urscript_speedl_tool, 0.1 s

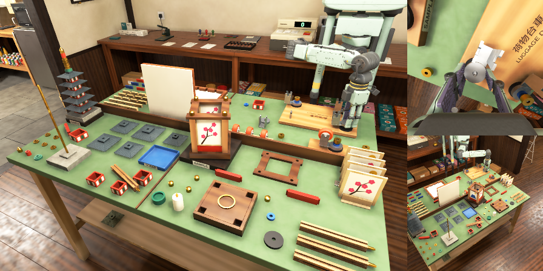R 576 582 926, 1 100 0, -3 0 100, 42. Base. Camera 642, -3 56 83, 100 5 0

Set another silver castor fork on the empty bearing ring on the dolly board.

speedl(in_tool([-0.001, -0.002, 0.064, 0.00, 0.00, 0.00]), a=5)
rq_move(177)
set_base([0.000, 0.000, 0.00])
